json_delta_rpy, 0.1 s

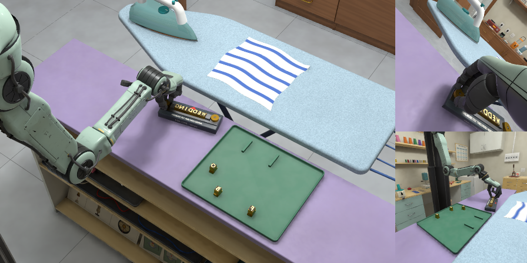R 572 298 50, 2 3 -100, 76 64 3, 15, tips 17 38 148, 32 71 149, 9 73 150, -13 52 68. Camera 43 -875 1408, 31 57 -76, 87 -49 -1

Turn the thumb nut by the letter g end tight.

{"arm": {"position": {"x": -0.1, "y": 0.4, "z": -1.0}, "rotation": {"roll": 0.1, "pitch": 0.1, "yaw": -0.4}, "grip": 0.00, "thumb": {"thumb_x": 0.6, "thumb_y": -1.2, "thumb_z": 1.0}, "middle": {"middle_x": -0.8, "middle_y": 1.3, "middle_z": 1.4}}}
